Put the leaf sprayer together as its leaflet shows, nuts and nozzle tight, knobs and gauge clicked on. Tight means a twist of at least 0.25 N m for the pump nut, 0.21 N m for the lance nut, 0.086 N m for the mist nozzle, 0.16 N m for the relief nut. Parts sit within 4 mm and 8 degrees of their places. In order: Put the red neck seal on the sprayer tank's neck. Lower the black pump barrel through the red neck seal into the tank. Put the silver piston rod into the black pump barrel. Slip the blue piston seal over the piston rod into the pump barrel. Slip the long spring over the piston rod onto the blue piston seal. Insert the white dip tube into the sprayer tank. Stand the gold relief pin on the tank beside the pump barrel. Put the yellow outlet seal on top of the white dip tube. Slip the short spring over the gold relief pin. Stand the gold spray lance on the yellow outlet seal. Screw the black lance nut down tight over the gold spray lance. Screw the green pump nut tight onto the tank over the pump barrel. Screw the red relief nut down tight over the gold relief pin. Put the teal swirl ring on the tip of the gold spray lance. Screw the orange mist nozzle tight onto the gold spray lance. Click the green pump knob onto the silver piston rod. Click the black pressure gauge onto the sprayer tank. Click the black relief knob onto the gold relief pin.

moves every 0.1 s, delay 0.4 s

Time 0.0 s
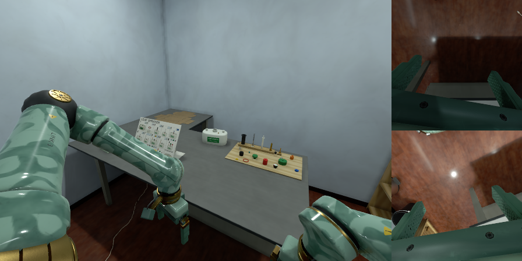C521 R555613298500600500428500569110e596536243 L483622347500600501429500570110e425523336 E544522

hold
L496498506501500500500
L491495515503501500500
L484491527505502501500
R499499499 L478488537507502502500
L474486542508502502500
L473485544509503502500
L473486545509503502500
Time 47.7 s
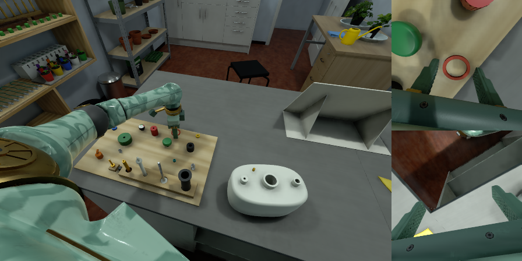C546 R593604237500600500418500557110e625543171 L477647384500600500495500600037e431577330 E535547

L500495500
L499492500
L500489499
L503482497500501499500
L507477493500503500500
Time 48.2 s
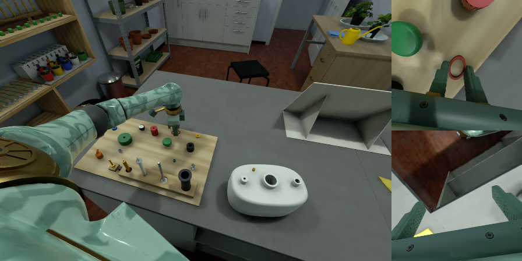C546 R593604237500600500418500557110e625543171 L477646384500600500495500600026e431577330 E535547

L519477482500504500500
L530480471500505500500
L536482465499506500500
L538483465499507500500
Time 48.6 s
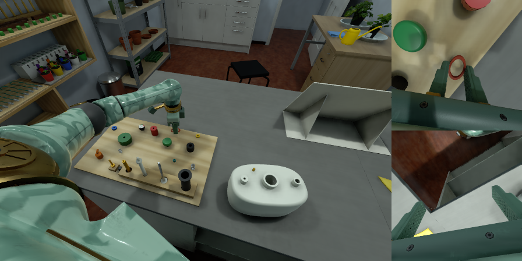C546 R593604237500600500418500557110e625543171 L479639382500600500497500600026e429574331 E535547

L539483464500507500500
L538483464500506500500
L538483465499506500500
L539483464499507500500
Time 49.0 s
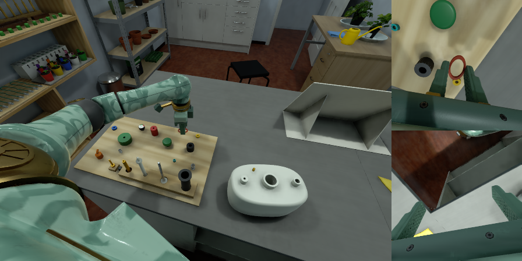C546 R593604237500600500418500557110e625543172 L492631371500600500504500600026e431573332 E535547

L538483464500507500500
L537483464500506500500
L537483465499506500500
L538483464499506500500e538496501
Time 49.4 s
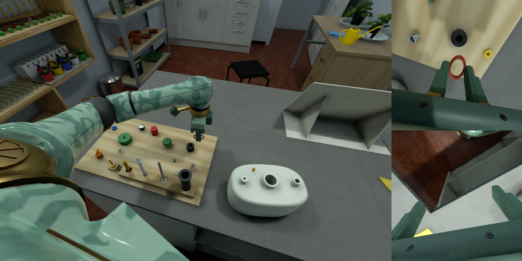C546 R593604237500600500418500557110e625543172 L509624355500600500514500599026e441573334 E535547

L538483465500506500500e539496499
L538483465500506500500
L537483464500507500500
L537483464500507499500
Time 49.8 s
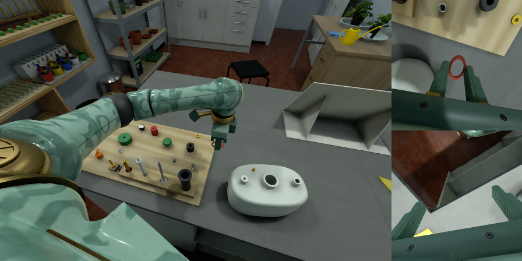C546 R593604237500600500418500557110e625543172 L525617340500600500523500597026e456571336 E535547

L538483464500506499500e543490489
L536486466500506500500e542492486
L530500472499506500500
L523514479499504499500
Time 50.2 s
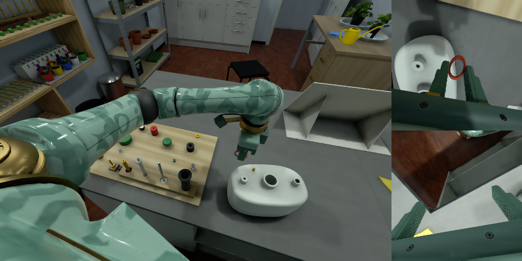C546 R593604237500600500418500557110e625543171 L542610324500600500533500595026e474566334 E535547

L512519489500503499500
L503516497
L499509500500501499500
hold
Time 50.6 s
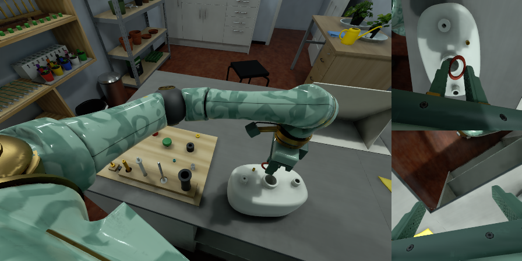C546 R593604237500600500418500557110e624543172 L557607311499600500541500591026e489566328 E535547

hold
hold
L499503501
L498507501
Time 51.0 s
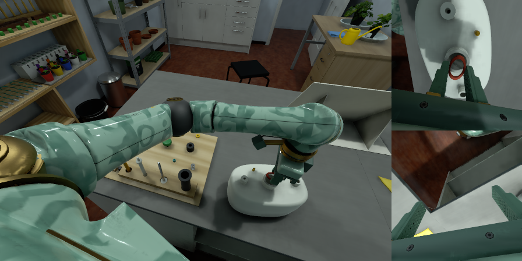C546 R593604237500600500418500557110e625543171 L558613309500600500543500590026e489569326 E535547

L498507501
L498506500
L499504500
L500503500
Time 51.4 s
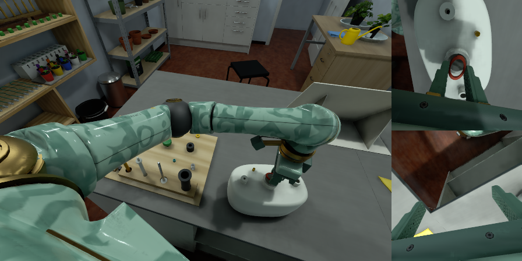C546 R593604237499600500418500557110e625543171 L558614309500600500543500590026e489570326 E535547

hold
hold
hold
hold
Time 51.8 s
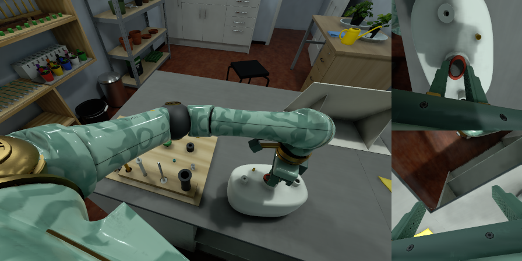C546 R593604237500600500418500557110e625543171 L558617309500600500543500590026e488572325 E535547

L500500499500500500531
hold
hold
L499499500
L499498500
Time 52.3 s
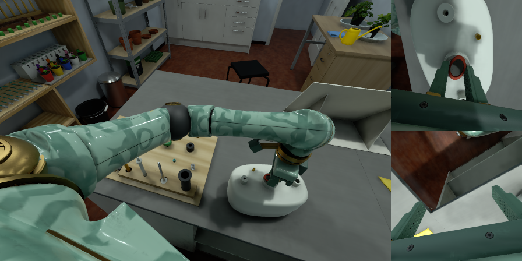C546 R593604237500600500418500557110e625543171 L558617309500600500543500590043e488572325 E535547

L500497500
L500494500
L499490500
L496486500
L491482501e495490507
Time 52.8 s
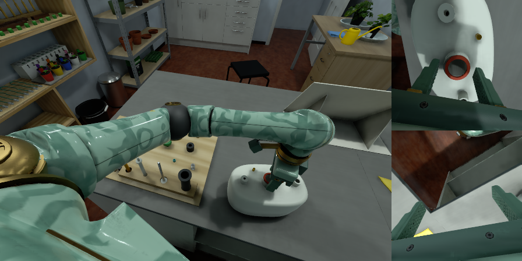C546 R593604237500600500418500557110e625543171 L558616309500600500543500590057e488571325 E535547

L479483503e484491512
L463490505e469495518
L451496506e458498519
L447499507e452498517
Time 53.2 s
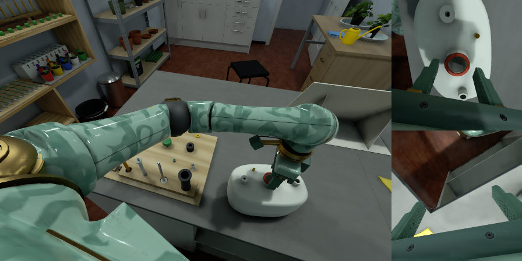C546 R593604237499600500418500557110e625543171 L557611309501600500543500590057e487568328 E535547

L446500507e450499513
L446501506e449499509
L447500506e448498505
L446500507e447497501
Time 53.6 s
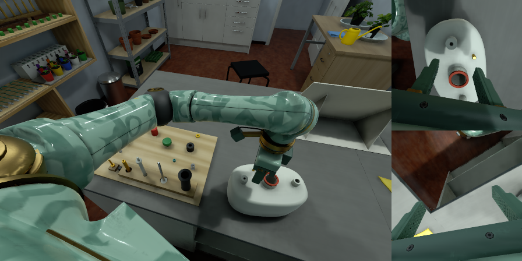C546 R593604237499600500418500557110e625543171 L540607312501600500543499590057e470566335 E535547

L446500507e445495498
L445501507e442493493
L453506506e448497488
L466515504
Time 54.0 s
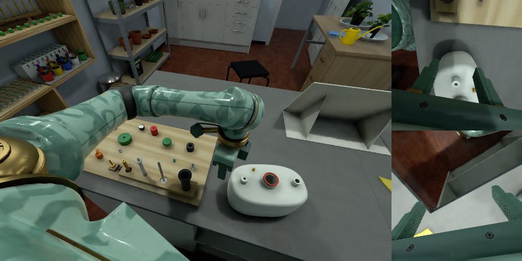C546 R593604237499600500418499557110e625543171 L517607315501600500543499590057e447566338 E535547

L479519502
L491515501
L498509500
hold
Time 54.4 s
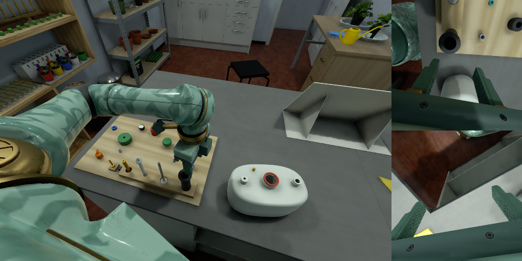C546 R593604237499600500418500557110e625543171 L496609318501600501543499590057e425565333 E535547

hold
hold
L501506495
L502513491
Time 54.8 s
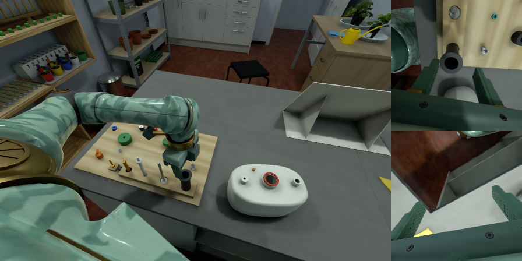C546 R593604237499600500418500557110e625543171 L493615318500600500543500590057e422567331 E535547

L501513493
L500511497
L500508499
L500505500
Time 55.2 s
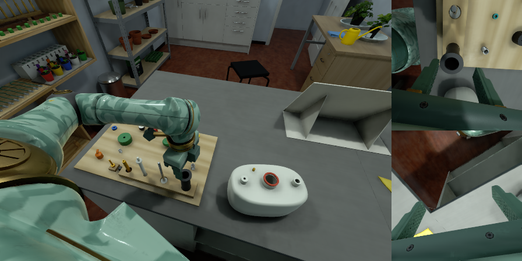C546 R593604237500600500418500557110e625543171 L493617317500600500543499590057e423569331 E535547

L500502500
hold
hold
L500500499499500500460
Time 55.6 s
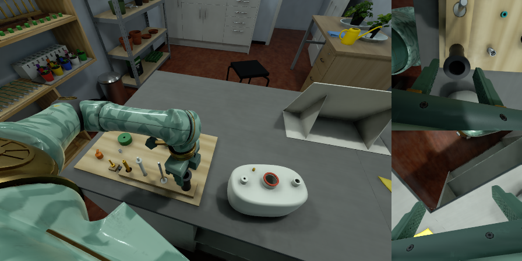C546 R593604237500600500418500557110e625543171 L493622315500600501543499590057e423572330 E535547

L500500499499500500460
L500500500500500500460
L500500500500500500490
L499497500500500500490
L499493500500500500490
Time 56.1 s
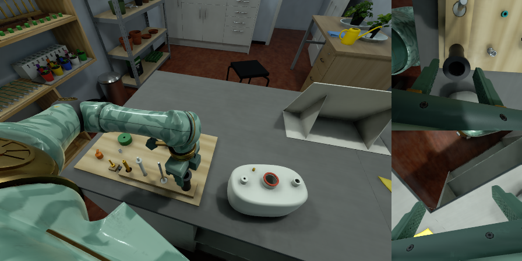C546 R593604237500600500418500557110e625543171 L493622315500600500543500590042e423572330 E535547

L500486500
L500478500
L505473499
L514471498
